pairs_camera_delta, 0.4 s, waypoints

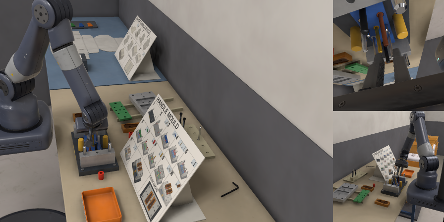R -296 80 1385, -27 35 90, -94 10 -32, 17. Base. Camera 899, 7 -87 -49

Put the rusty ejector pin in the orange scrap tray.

position x=-3 y=+29 z=+16 rotation rx=+0.0 ry=+0.4 rz=+0.3 | base forward=+0 left=+0 turn_left=+0.0
